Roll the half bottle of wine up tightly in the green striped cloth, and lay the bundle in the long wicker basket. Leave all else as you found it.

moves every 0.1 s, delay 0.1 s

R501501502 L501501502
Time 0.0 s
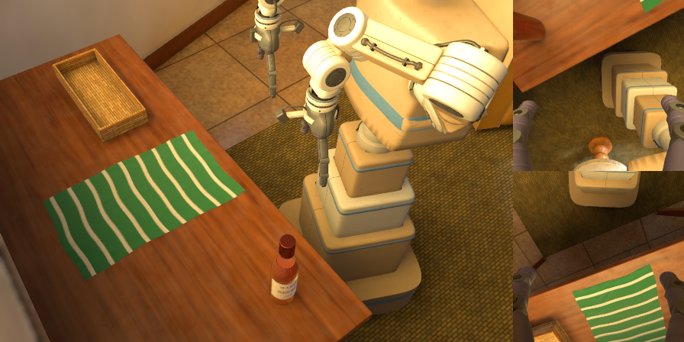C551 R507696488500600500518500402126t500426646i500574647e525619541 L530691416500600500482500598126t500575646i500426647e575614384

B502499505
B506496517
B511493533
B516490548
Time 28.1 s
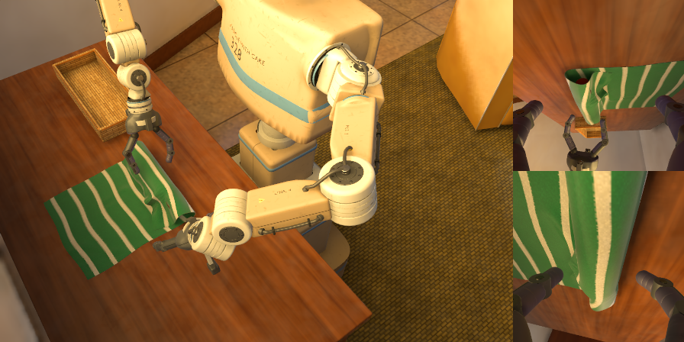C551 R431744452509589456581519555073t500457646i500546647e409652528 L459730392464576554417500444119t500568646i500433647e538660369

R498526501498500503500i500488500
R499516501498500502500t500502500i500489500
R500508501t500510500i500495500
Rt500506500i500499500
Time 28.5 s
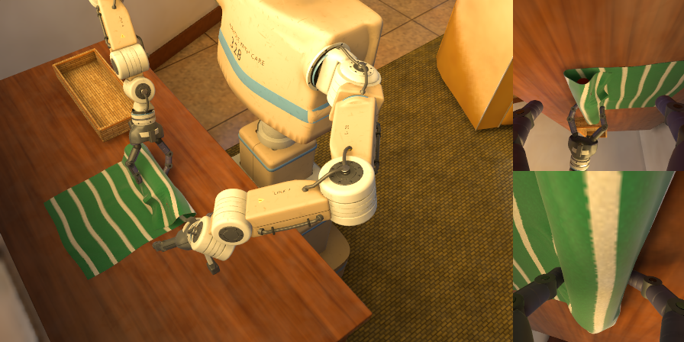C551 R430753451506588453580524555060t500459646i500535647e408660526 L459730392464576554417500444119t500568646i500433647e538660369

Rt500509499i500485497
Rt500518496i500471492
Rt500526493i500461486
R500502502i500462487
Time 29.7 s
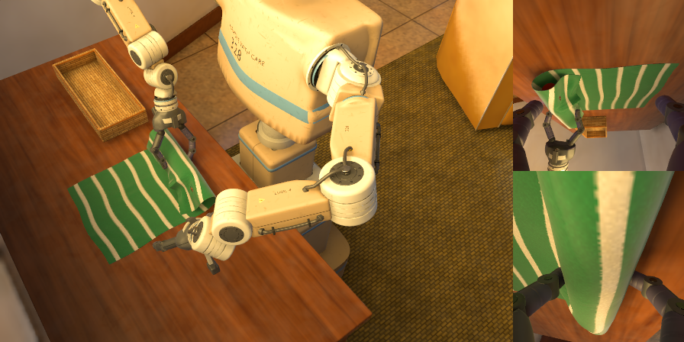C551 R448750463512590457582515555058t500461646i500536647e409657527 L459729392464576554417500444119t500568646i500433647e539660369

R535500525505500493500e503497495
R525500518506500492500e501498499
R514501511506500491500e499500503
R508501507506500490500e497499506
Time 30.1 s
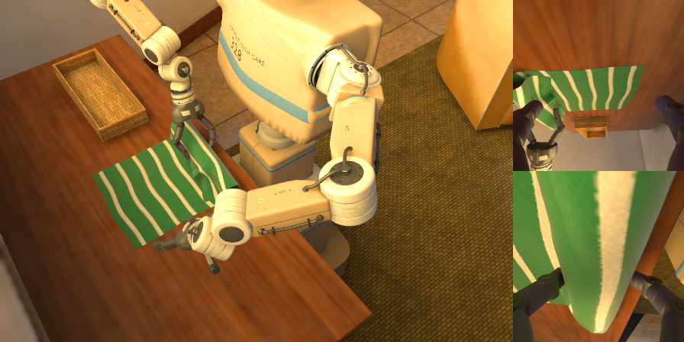C551 R461750472521591464583502555058t500461646i500536647e409658525 L459730392464576554417500445119t500568646i500433647e538660369

R506502506506499491500e496501507
R505502505506499491500e497503506
R504502504505500492500e498503504 Le498499501
R501500502504500494500
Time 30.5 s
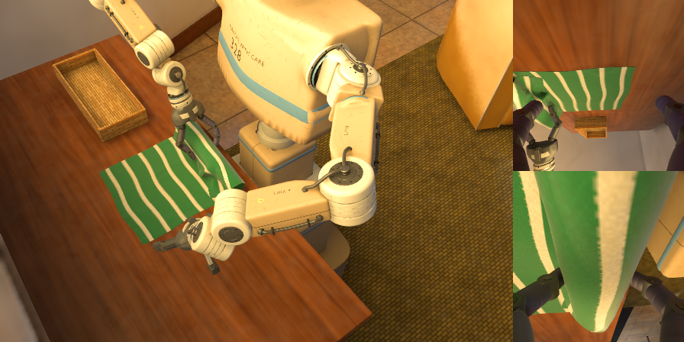C551 R464752473533590472582486555058t500461646i500536647e408660527 L459730392464576554417500444119t500568646i500433647e538660369

R499501502504500494500
R499501501503500494500
R499502500503500494500
R499502500503500495500
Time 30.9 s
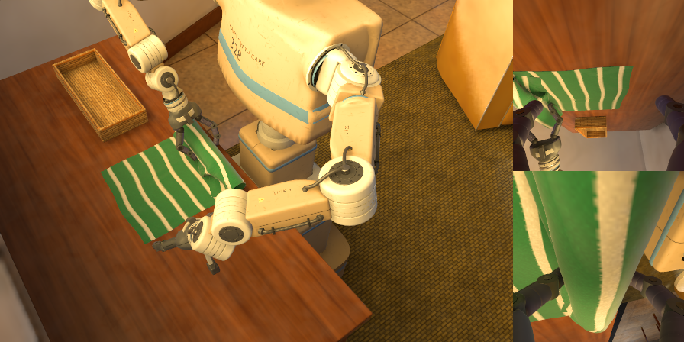C551 R464752474541588477581476554058t500461646i500536647e407662528 L459730392464576554417500444119t500568646i500433647e539660369

R499502501504500495500
R499502501504500495500
R499502501503500496500
hold
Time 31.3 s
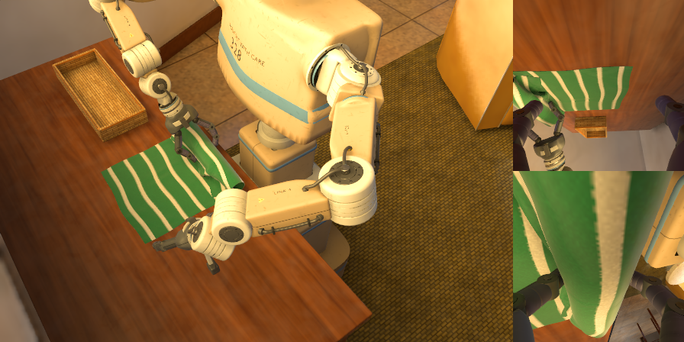C551 R463753473548586482579467552057t500461646i500535647e407664528 L459730392464576554417500444119t500568646i500433647e539660369

hold
R500500502
R499502501t500520496i500469491
R496503498496500506500t500501501i500493500
R493504496491500513500t500486501i500517501
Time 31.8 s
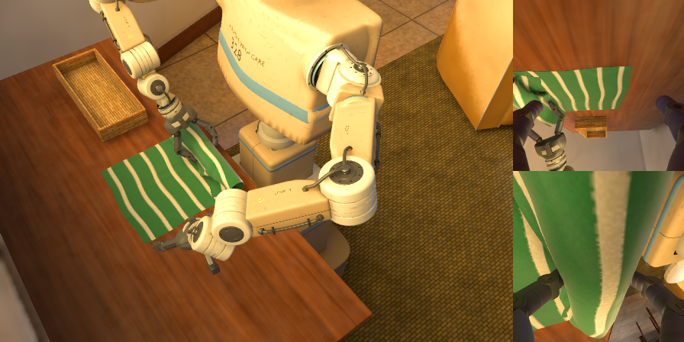C551 R463753473548586482578467552058t500462646i500536647e407664528 L459730392464576554417500444119t500568646i500433647e539660369

R491505495488500517500t500479500i500523500
R492504495488500517500t500479499i500525498
R491497495492500512500t500490499i500513498
R489489494496500506500i500504499
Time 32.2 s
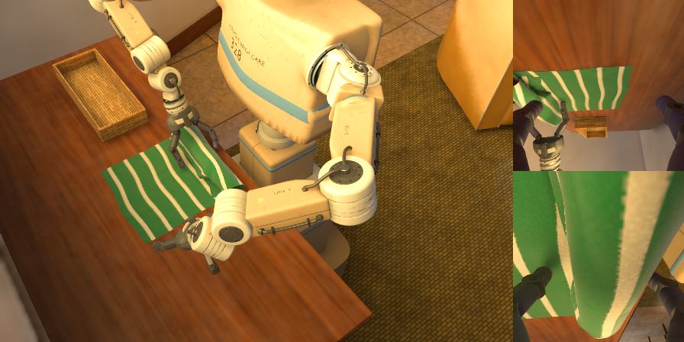C551 R459754470528591469583493556101t500441646i500558647e408662527 L459730392464576554417500445119t500568646i500433647e538660369

R481485488500500500500e501481503
R474484483503501496500
R467486478504501494500i500497501
R466491477504500493500
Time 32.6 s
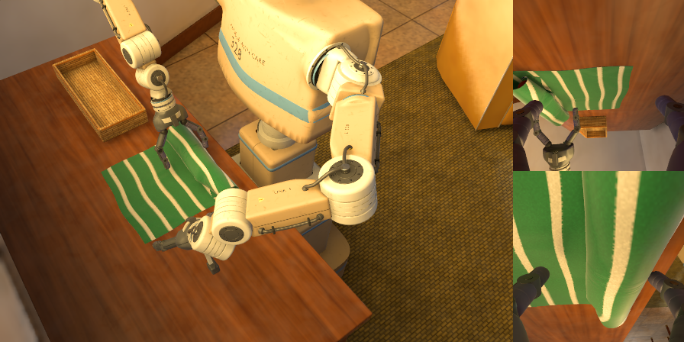C551 R450748464529591469583492555104t500440646i500560646e408656528 L459730392464576554417500444119t500568646i500433647e538660369

R468495479504500494500
R474499484503500495500
R482497489502500497500t500501500i500497500
R490494495i500499500
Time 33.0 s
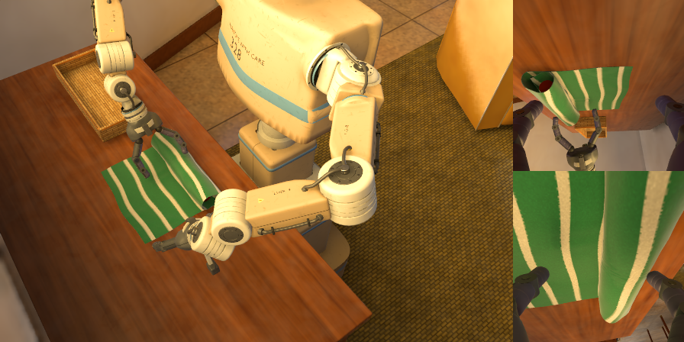C551 R438746456537589474582482554103t500440646i500559647e409657525 L459730392464576554417500444119t500568646i500433647e538660369

R508496506498500503500
R523502517496500506500i500501500
R526513520494500508500
R522521517493500509500e499505502
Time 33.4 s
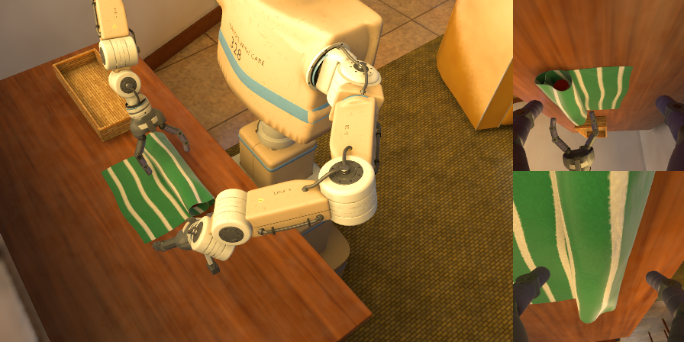C551 R442745459533590472582488555101t500441646i500559647e409656527 L459729392464576554417500444119t500568646i500433647e539660369

R511525509493500510500
R502523502494500509500
R498514500496500506500
R499505501
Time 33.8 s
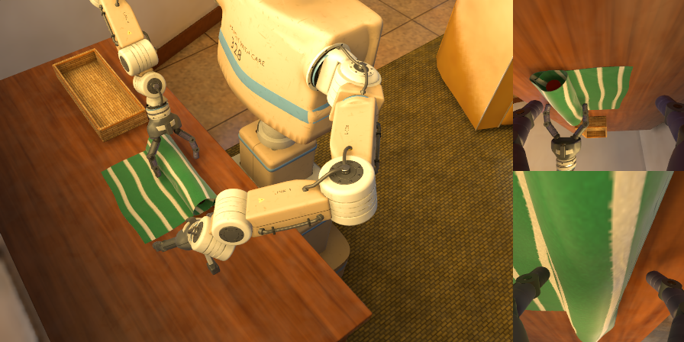C551 R445754461520591464583503555102t500441646i500559647e408659527 L459730392464576554417500444119t500568646i500433647e538660369

hold
hold
hold
R500501501
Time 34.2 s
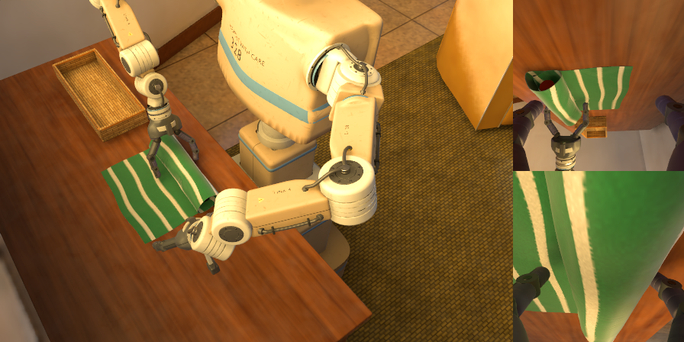C551 R445755461519591463583505555102t500441646i500559647e408660526 L459730392464576554417500445119t500568646i500433647e538660369

hold
hold
hold
hold
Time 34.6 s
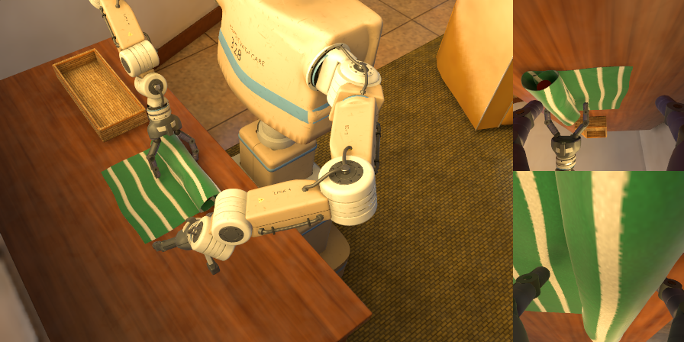C551 R445755461520591463583505556102t500441646i500559647e408660526 L459730392464576554417500444119t500568646i500433647e538660369

hold
R502500503t500503500i500498500
R503499504t500512500i500489500
R503498504t500512500i500489500
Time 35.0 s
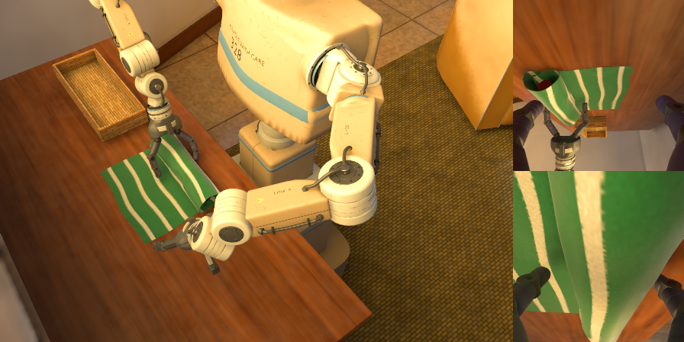C551 R446754462520591463583505556099t500442646i500558647e408660526 L459730392464576554417500444119t500568646i500433647e538660369

R503499504t500509500i500489500
R502499503t500504500i500489500
R502500503t500503500i500488500
R501500502t500505500i500488500
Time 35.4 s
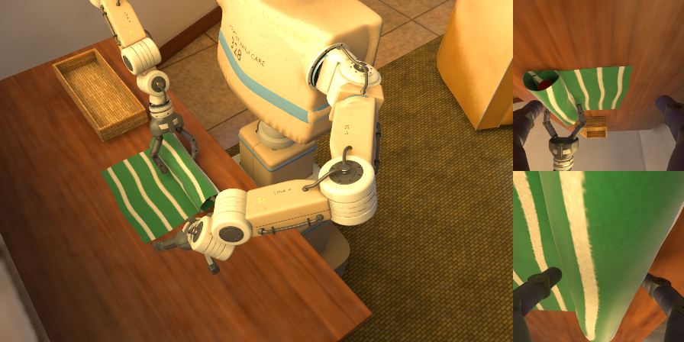C551 R446754462520591463583505556073t500454646i500544647e408660527 L459730392464576554417500444119t500568646i500433647e538660369

Rt500507500i500489500
Rt500509500i500495500
Rt500511500i500495499
Rt500506499i500491498
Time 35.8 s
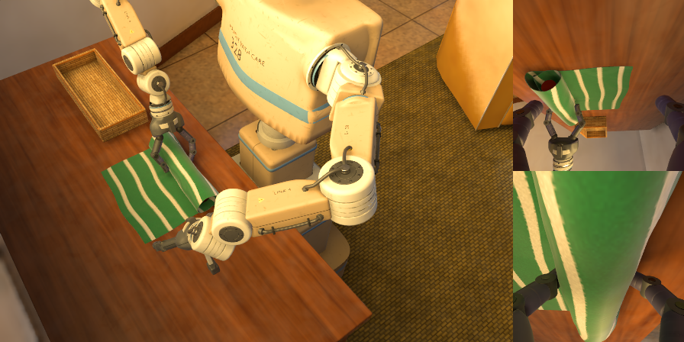C551 R447754462520591463583505555059t500460646i500536647e408659527 L459730392464576554417500444119t500568646i500433647e538660369

Rt500514497i500475494
Rt500523494i500462487
R500501501t500525494i500461486
Rt500526494
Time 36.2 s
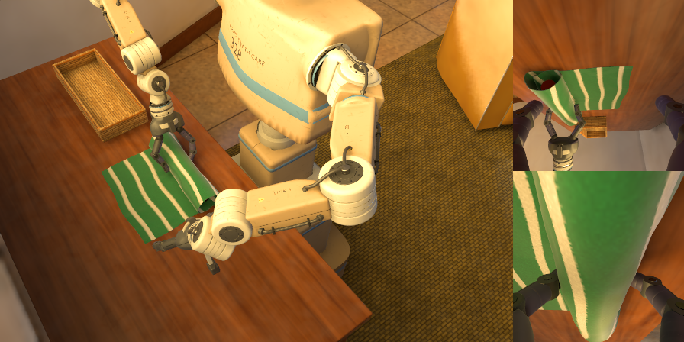C551 R447753462520591463583505555057t500461646i500535646e408659527 L459730392464576554417500444119t500568646i500433647e538660369

hold
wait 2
R505496505501500498500
R510492509502500496500
R515493511504500493500
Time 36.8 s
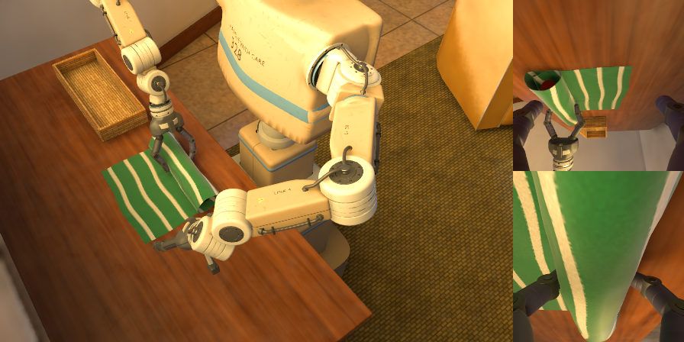C551 R447753463520591464583503555057t500461646i500535647e408659527 L459730392464576554417500444119t500568646i500433647e538660369

R517496512506500491500
R514497511506500490500
R510498508506500491500
R507499507505500492500
